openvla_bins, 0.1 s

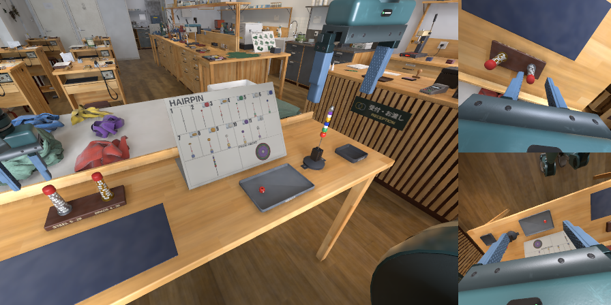R 195 -108 328, 0 81 59, -93 21 -29, 110. L -455 62 439, -1 81 59, -80 35 -49, 45. Base. Camera 476, 0 -81 -59

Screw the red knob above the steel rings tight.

128 128 128 128 128 128 255 134 133 118 128 124 124 104 128 128 128
